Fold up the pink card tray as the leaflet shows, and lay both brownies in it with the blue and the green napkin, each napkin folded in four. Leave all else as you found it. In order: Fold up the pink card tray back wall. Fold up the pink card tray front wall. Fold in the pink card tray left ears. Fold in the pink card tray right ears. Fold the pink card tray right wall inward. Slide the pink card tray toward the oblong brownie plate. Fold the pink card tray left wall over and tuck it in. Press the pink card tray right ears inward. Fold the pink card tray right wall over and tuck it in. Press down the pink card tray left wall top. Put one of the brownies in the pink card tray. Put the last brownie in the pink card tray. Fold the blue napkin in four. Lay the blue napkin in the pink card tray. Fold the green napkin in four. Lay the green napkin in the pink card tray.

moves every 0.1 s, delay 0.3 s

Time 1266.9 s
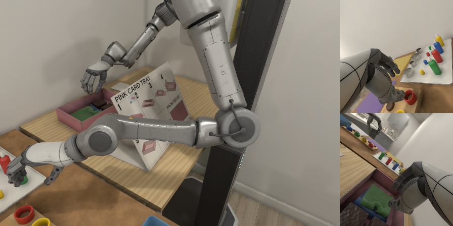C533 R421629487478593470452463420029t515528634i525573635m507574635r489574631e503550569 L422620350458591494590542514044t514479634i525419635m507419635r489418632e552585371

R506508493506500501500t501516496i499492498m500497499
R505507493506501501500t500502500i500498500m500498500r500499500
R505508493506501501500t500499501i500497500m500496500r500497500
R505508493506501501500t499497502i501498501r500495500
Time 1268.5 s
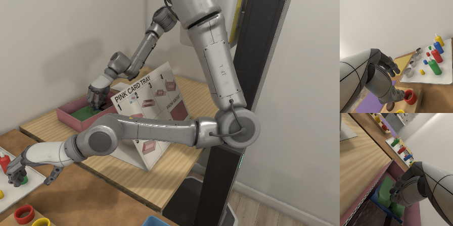C533 R426643478473596495451482415000t517544634i525556636m507558635r489556631e501556560 L422620350458591494590542514044t514479634i525419635m507419635r489418632e552585372

R502505500t502523490i497486494m500493497
R502505500t501513495i498491496m500498499
R502505500t501512496r500496500
R502505500t502522490i495484494m499495498
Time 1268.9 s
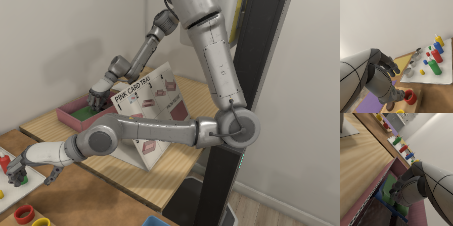C533 R426647478473596495451482415000t518547633i526555635m507555634r489555631e502560558 L422620350458591494590542514044t514479634i525419635m507419635r489418632e552585372

R503502500t503528486i494481492m499493497
R504500498t503527486
R505499497t503525487m500494497
R505499497t502525487i492482492
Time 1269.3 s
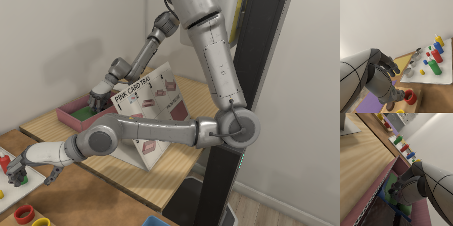C533 R427649478473596495451482415000t519550632i529554636m506554634r489552631e503562557 L422620350458591494590542514044t514479634i525419635m507419635r489418632e552585372

R505499498t502524487i492481491m500496498
R505499498t502524487i492479490
R505499497t503525487
R504499497t503516492i496485493m500499500r500504500
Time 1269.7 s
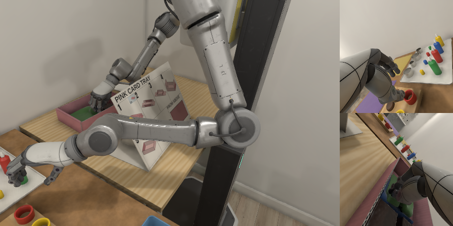C533 R428649477473596495451482415000t519552632i527557637m506551632r489551631e504562557 L422620350458591494590542514044t514479634i525419635m507419635r489418632e552585372

R503499498t502508496i496490496m500501501
Rt500501498i497494498m500502501
Rt499495500i498498499m500503501
hold
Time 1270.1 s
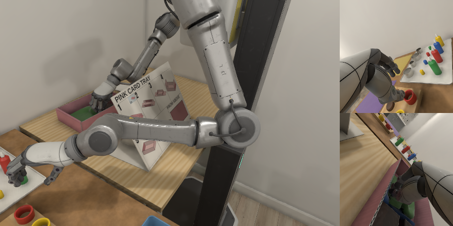C533 R429649476473596495451482415000t519553632i528556636m506551633r489552631e504563557 L422620350458591494590542514044t514479634i525419635m507419635r489418632e552585372

Rm500503502
R501494501t500497501i499498500
R501489501
R501486501
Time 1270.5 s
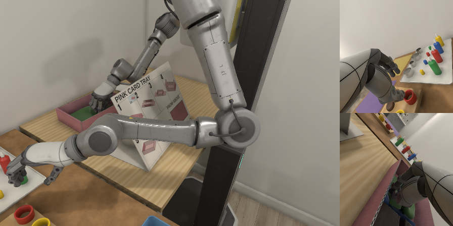C533 R430649475473596495451482415000t519549631i527557636m506552633r489555631e504563557 L422620350458591494590542514044t514479634i525419635m507419635r489418632e552585372

R501486501t500499500
R501486500
R500485501i500501500
R499484505497500499500t499497500m501503500r500502500
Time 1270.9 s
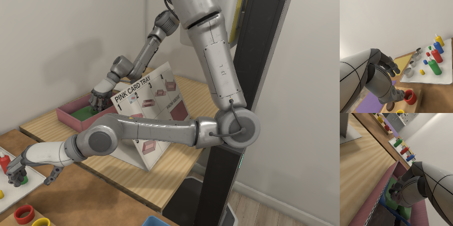C533 R430645476473596495451482415000t518547632i527557636m506554635r489555631e503561559 L422620350458591494590542514044t514479634i525419635m507419635r489418632e552585372

R498483510495500499500t499494501i501504501m501504500r500503500
R498481512493500500500t498490501i501508500m500507500r500507500
R498481512493500500500t499494501i501507501m500503501r500504500
R499482512492500500500t499494500i500508500m500505500r500505500
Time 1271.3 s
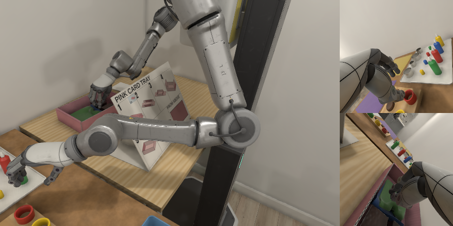C533 R429639477474596493451481415000t518545632i526555636m506556635r489556631e502556562 L422620350458591494590542514044t514479634i525419635m507419635r489418632e552585372

R498482512492500500500t500497500i499504499
R498483511493500499500t499495500i499506499m500506500r500506500
R498482511493500499500t500498501i499503500m500504501r500504500
R500484512494500500500t499496501i499505500m500506500r500506500
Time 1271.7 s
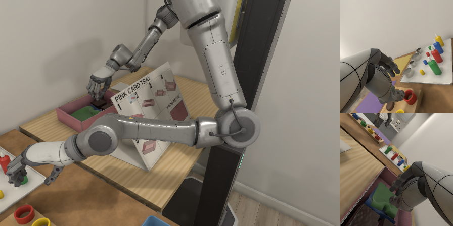C533 R428632481474595483451472418011t516536633i527564637m507562635r489563631e505553568 L422620350458591494590542514044t514479634i525419635m507419635r489418632e552585372

R503487513496501501500i499502500m500503500r500503500
R504489513497502501500t499495500i500505500m500506500r500505500
R503489513497502501500t500499500i500501499m500502500r500501500
R503488513496501501500t499497500i500503499m500504500r500504500
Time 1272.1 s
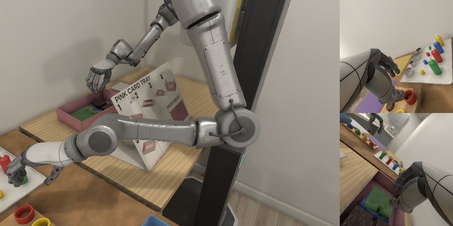C533 R427625486474593475450465421021t516532634i525569636m507568635r489569631e508550573 L422620350458591494590542514044t514479634i525419635m507419635r489418632e552585371

R503488512496501501500t500499500i500501500m500501500r500502500
R503489513497501500500t499496500i500505500m500504500r500505500
R503489512497501500500t500498500i500502500m500502500r500502500
R502489513497502501500t499495500i500504500m500505500r500504500
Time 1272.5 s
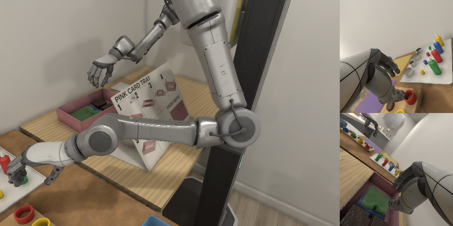C533 R428620491473592471449460424028t515529634i525572635m507573635r489573631e512550577 L422620350458591494590542514044t514479634i525419635m507419635r489418632e552585371

R503489512497502501500t500498500i500501500m500502500r500501500
R503488513497501501500t499496500i500504500m500504500r500504500
R503488512496501501500t500499500i500502500m500501500r500502500
R503489513496502500500t499496500i500505500m500504500r500505500
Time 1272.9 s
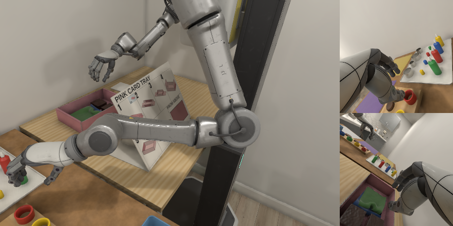C533 R429616496471590467448457427036t514525634i525576635m507577635r488577631e517548581 L422620350458591494590542514044t514479634i525419635m507419635r489418632e552585371

R503489512497502500500t500498500i500501500m500501500r500501500
R503488513497501501500t499495500i500504500m500504500r500504500
R503489511497501501500t499493500i500506500m500507500r500506500
R502493507t498491500i500509500m500510500r500509500
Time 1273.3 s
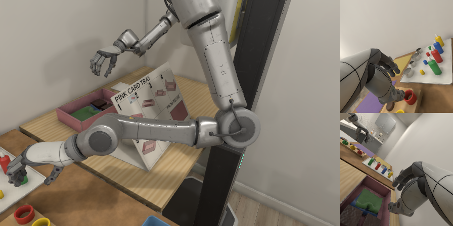C533 R429611501470588463446453430042t514522634i525581635m507580635r488581631e521547585 L422620350458591494590542514044t514479634i525419635m507419635r489418632e552585371

Rt498490500i500510500m500510500r500510500
R501499500t498490500i499511500m500510500r500511500
Rt499492500i499509500m500508500r500509500
Rt499495500i500505500
